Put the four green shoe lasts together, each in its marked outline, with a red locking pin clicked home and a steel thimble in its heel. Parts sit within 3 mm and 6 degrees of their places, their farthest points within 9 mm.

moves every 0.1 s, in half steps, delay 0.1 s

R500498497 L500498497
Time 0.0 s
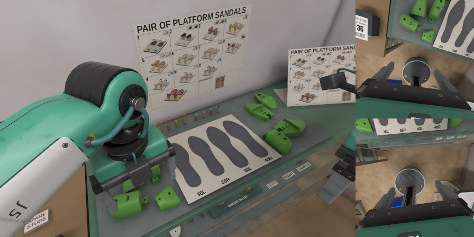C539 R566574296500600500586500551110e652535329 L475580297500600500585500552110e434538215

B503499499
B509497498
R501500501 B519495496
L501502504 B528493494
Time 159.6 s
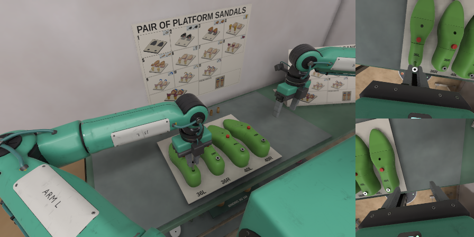C539 R594612393500600500591500542080e685567373 L501622343500600500590500543014e418561303

L500504497
L500506497
L500506497
L500506497
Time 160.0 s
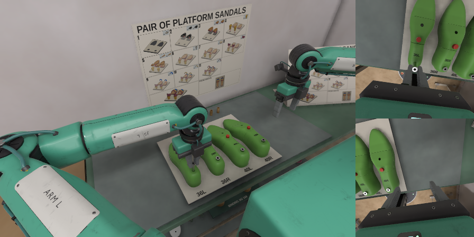C539 R594612393500600500591500542080e685567373 L501623343501600499590500543014e418562303

L500504497
L500506497
hold
hold
L499506499500472500500
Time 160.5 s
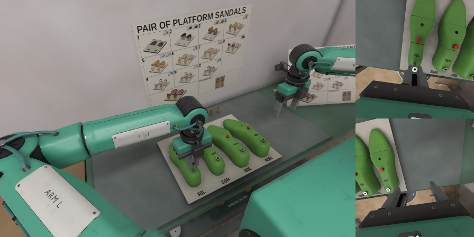C539 R594612393500600500591500542080e685567373 L501623343500600499590500543014e418562303

L500506497500444500500
L500506497500434500500
L500504497500442500500
L499504499500488500500e501500501
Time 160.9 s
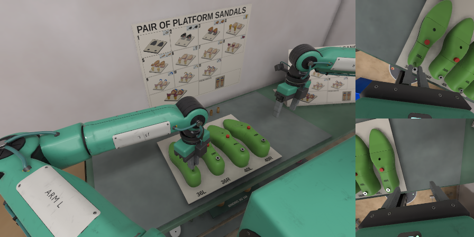C539 R594612393500600500591500542080e685567373 L501624343501600499568500573014e418563303

L497504497500538500500
L497504497500562500500
L500504497500562500500
L500504497500538500500
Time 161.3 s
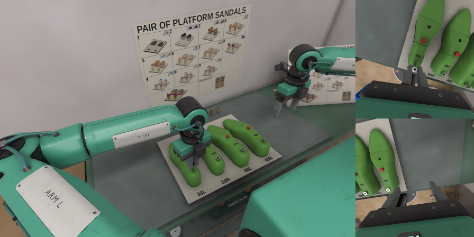C539 R594612393500600500591500542080e685566373 L501624343500600499585500553014e418563303

hold
hold
L500502497500502500515
L500500497
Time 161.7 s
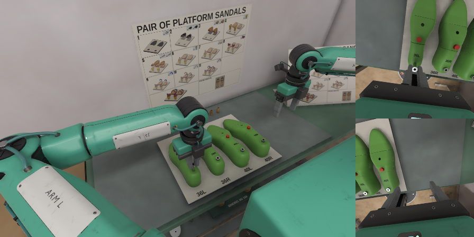C539 R594612393500600500591500542080e685566373 L501624343500600499590500543014e418563303

hold
L499496499
L499486499
L500480497e501482499
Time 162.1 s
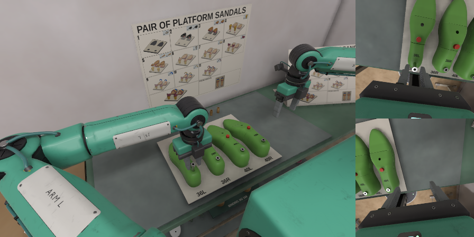C539 R594612393500600500591500542080e685566373 L501624343500600499591501542029e418563303

L500484497
L499492499501500499471
hold
L499502499
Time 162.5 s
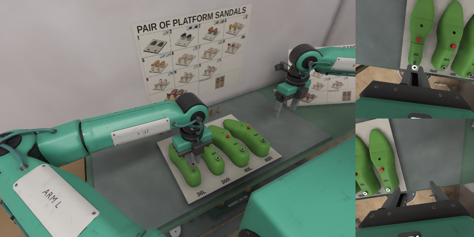C539 R595612393500600500591500542080e685567373 L501621343500600499590500543008e418560303

hold
L500504497
L500508497
L500512497
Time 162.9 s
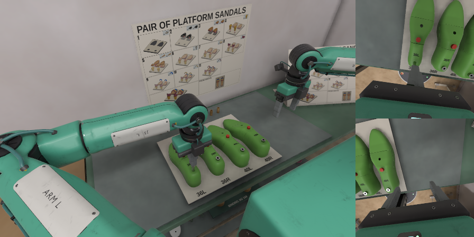C539 R594612393500600500591500542080e685567373 L501622343501600499590500543000e418561303

L497516497
L499524496
L499530496
L499536499499500501500
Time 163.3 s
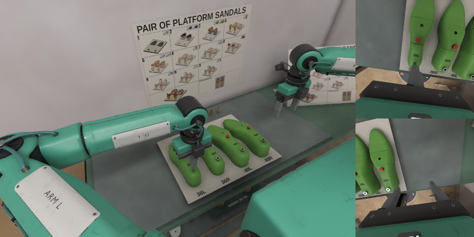C539 R595612393499600500591501542080e685567373 L501624343500600500591500543000e418562303

L497538497
L499536496
L499536496
L499536496
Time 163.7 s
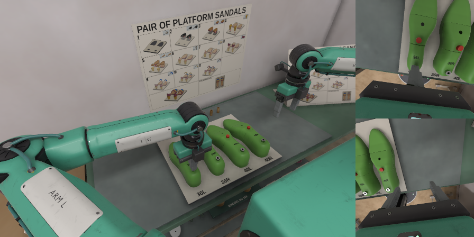C539 R595612393499600500591501542080e685567373 L501629343500600500591500542000e418565303

L499528496
hold
hold
hold
L499516496
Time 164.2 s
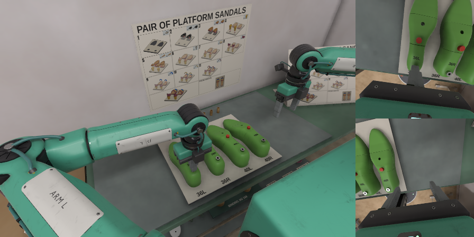C539 R595612393499600500591501542080e685567373 L501629343500600500591500542000e418566304

L499502496
L497472497
L493440496
L479426490
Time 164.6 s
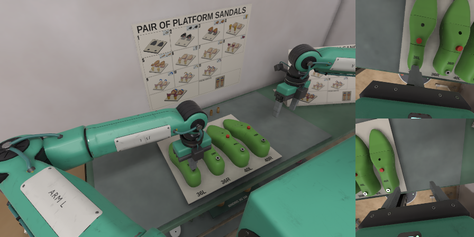C539 R594612393500600500591500542080e685567373 L500625343500600499590500543000e418565303

L458434485500500500540e473464451
L430454478500500500540e464476427
L409476474500500500540e454498405
L406492474500500500540e457512403
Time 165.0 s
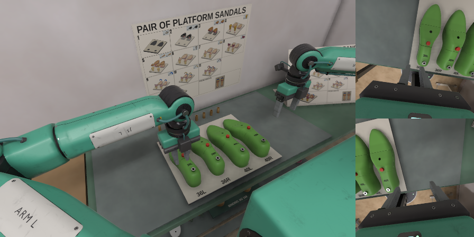C539 R595612393499600500591501542080e685566373 L489613340500600500591500543036e413557293

L416498475500500500536e467514413
L440500480e480506436
L464500488e490504463
L485500495
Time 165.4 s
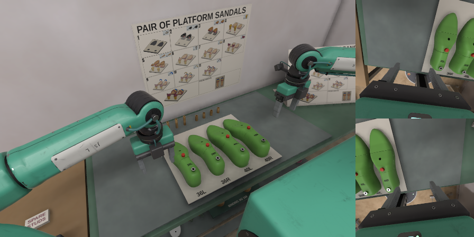C539 R594612393500600500591500542080e685567373 L473613335501600500591500542080e405559274

L496498498
hold
hold
hold
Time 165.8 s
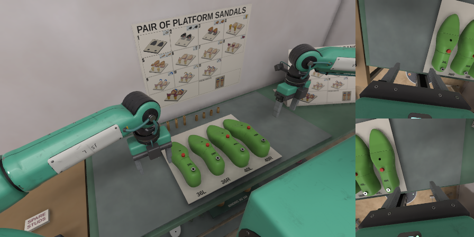C539 R594612393500600500591500542080e685566373 L472613335500600500591500542080e405560271

hold
hold
hold
hold
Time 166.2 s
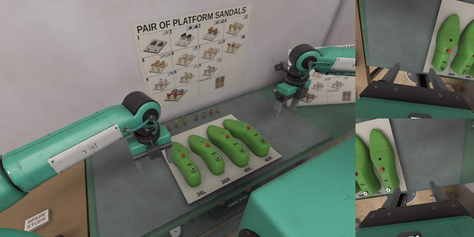C539 R594612393500600500591500542080e685566373 L472613335500600500591500543080e405560272

hold
hold
hold
hold
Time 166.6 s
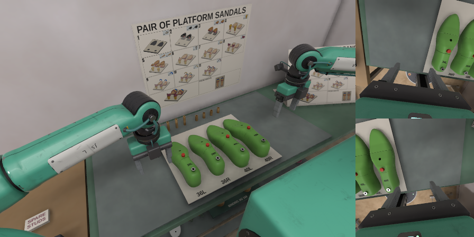C539 R594612393500600500591500542080e685566373 L472613335500600500591500543080e405560272

done
